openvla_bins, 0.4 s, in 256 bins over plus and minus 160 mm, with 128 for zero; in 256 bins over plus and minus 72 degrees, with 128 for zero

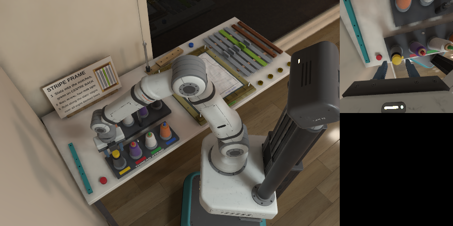R -230 157 1176, 4 57 82, 88 -40 24, 50. Base. Camera 1998, -4 -57 -82

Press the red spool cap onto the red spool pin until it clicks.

105 158 103 128 124 122 117 128 128 128
